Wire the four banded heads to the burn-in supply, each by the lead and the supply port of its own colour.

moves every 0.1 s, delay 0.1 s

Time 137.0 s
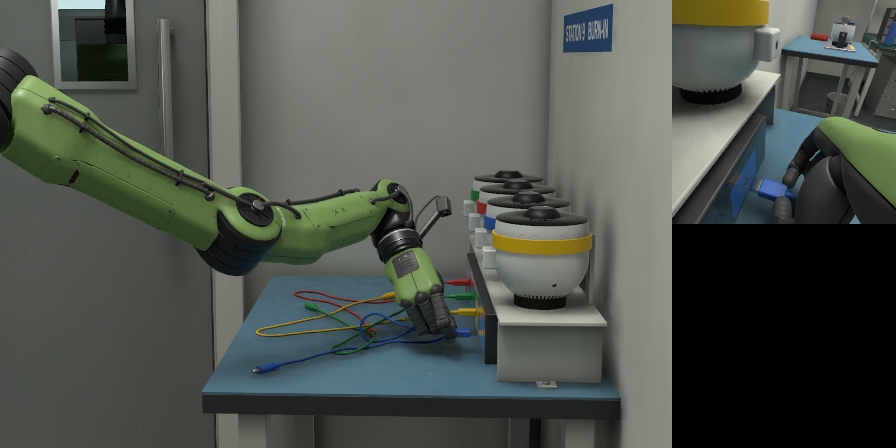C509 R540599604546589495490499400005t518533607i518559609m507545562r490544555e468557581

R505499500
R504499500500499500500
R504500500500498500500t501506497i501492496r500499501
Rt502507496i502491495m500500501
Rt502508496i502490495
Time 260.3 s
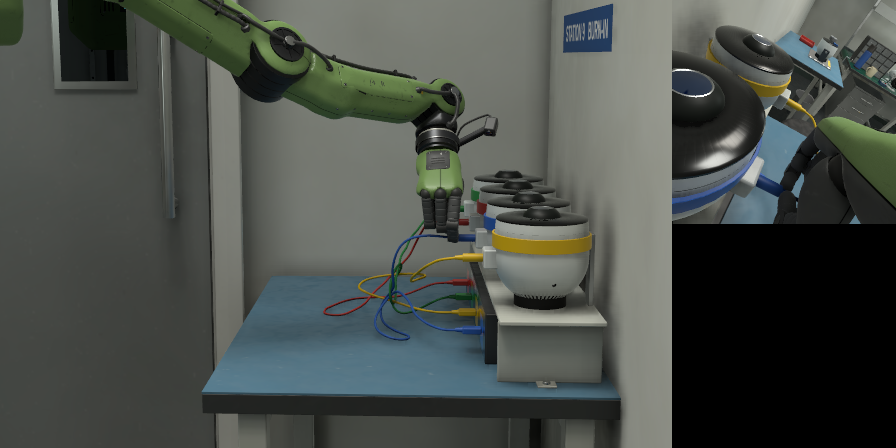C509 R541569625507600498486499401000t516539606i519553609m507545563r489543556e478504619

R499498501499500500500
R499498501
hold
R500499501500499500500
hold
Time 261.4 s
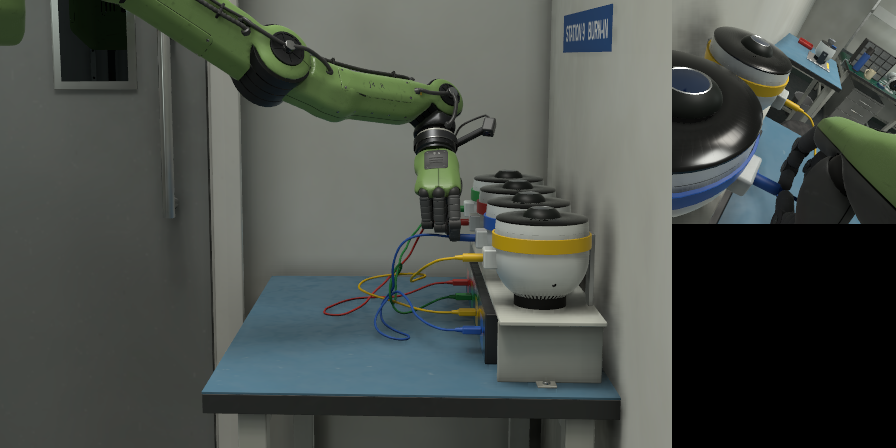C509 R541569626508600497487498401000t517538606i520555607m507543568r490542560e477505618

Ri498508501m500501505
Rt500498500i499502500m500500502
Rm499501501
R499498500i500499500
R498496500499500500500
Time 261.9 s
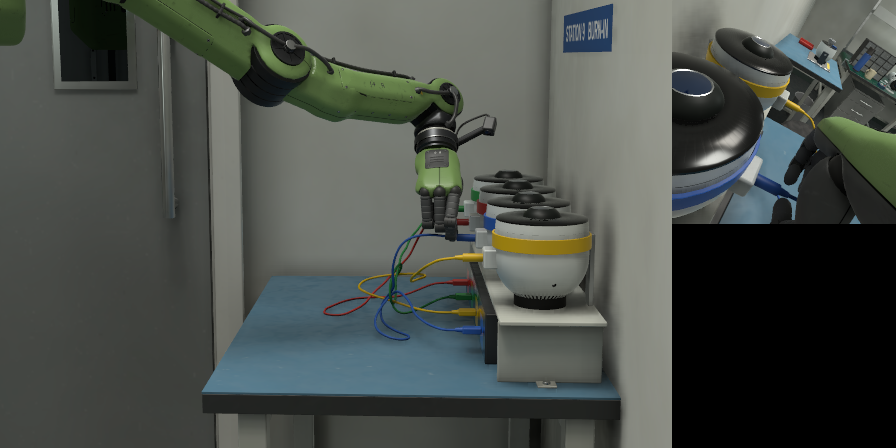C509 R541568626508600497487498401007t517531606i518563607m506543574r490540566e477505618

R497493500498500500500
R493490501497500500500
R491488503
R492488507498497497500
R494489509500495494500
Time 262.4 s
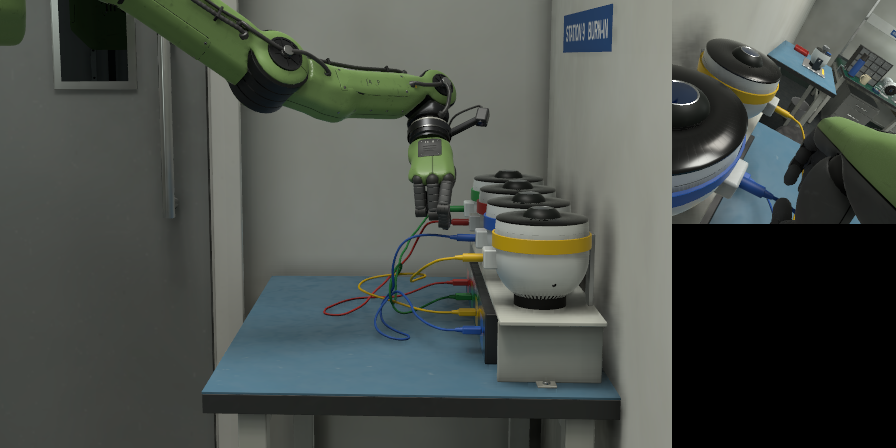C509 R538564626508599494487495401007t517531606i518563608m506543574r490540566e476507615

R496494506
hold
hold
R500503506502496496500t500498500i500502500
R498504512504492491500t499490502i499510500
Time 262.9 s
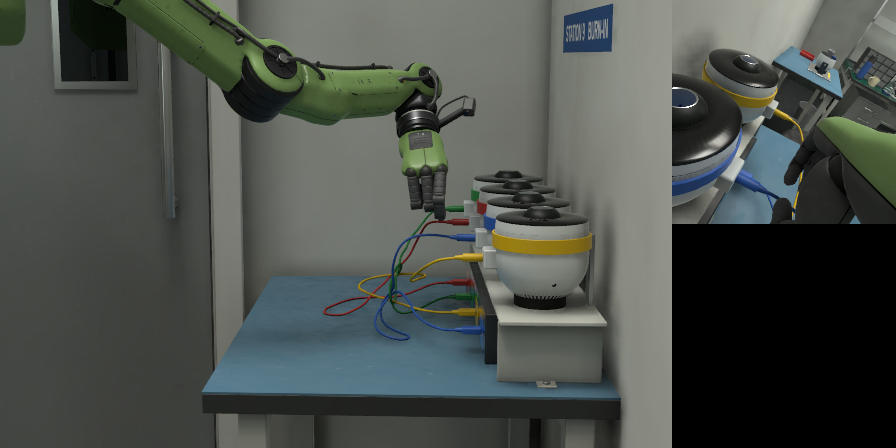C509 R537562629514599494492496400007t517531606i518563608m506543574r490540566e475510612

R490502517505490488500t498485502i498516501
R481498519507489486500t498486502
R473494521509488486500
R467490521510488487500t500497500
R462486520512488488500
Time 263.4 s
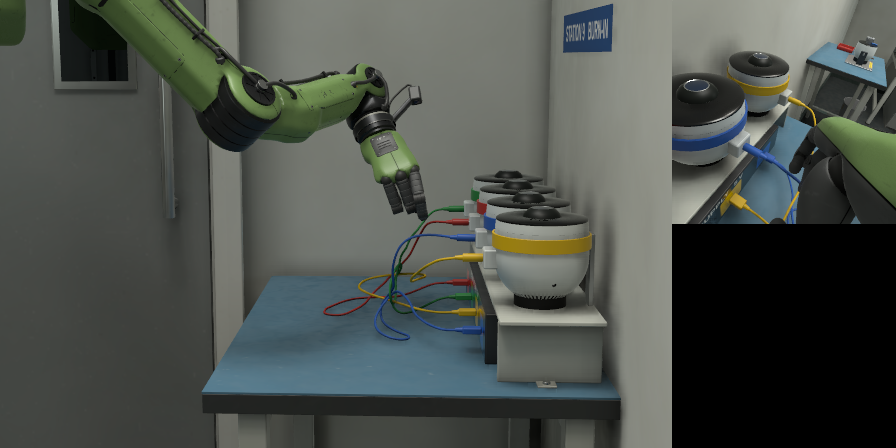C509 R529561639536592512512508401032t515515609i516579609m506544574r490540566e467519601

R459484519513489490500
R460483517513490492500
R464483514512492495500
R471485510509496498500
R478489506506499500500
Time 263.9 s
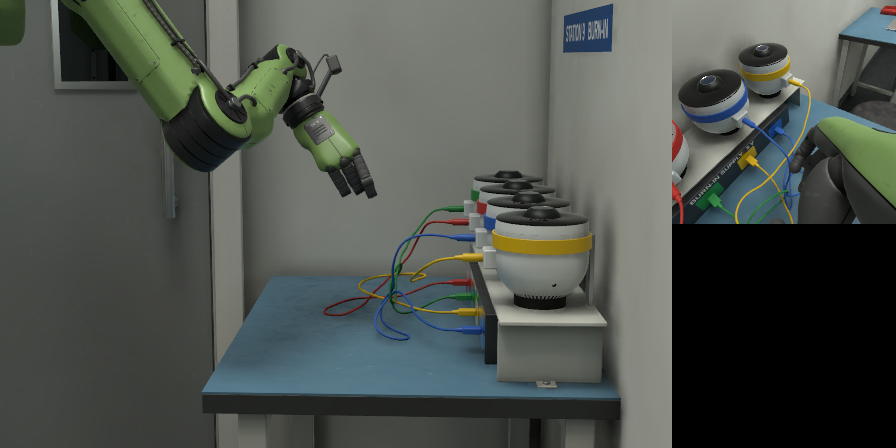C509 R509551648545580539531526409032t516515608i516579609m506544574r490540566e459524586

R488494504
R496498502
hold
hold
hold
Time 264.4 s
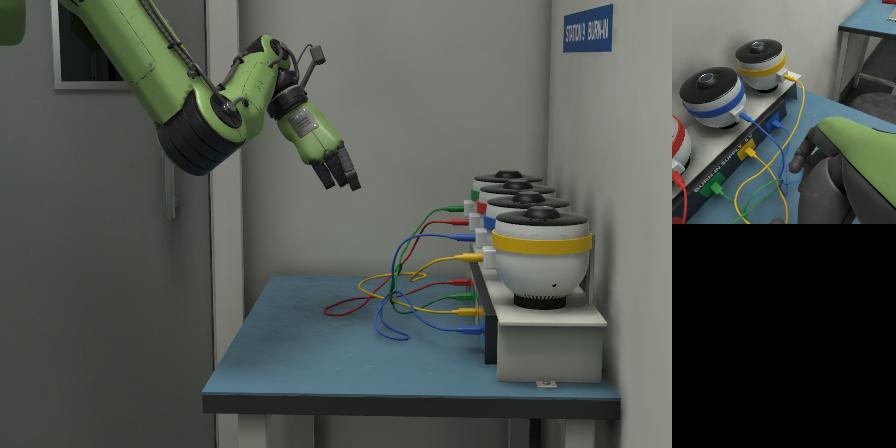C509 R505549649545579542531530410032t516515608i516579609m506544574r490540566e457525585

hold
hold
hold
hold
hold
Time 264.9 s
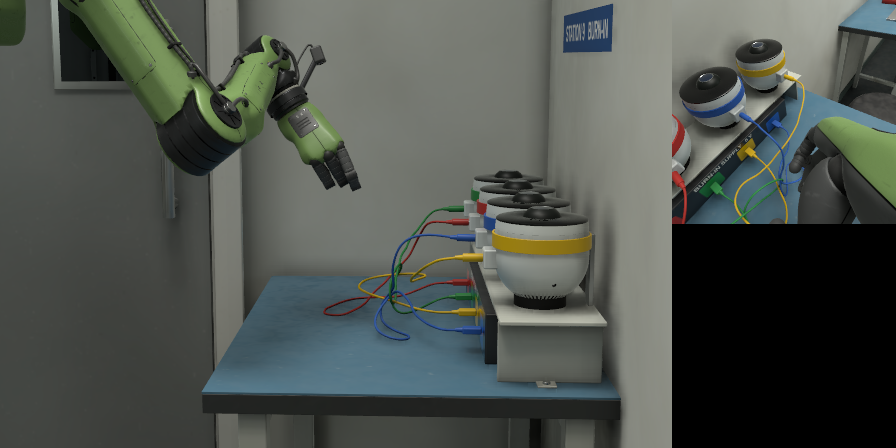C509 R505549649545579541531530410032t516515608i516579609m506544574r490540566e457525585

done
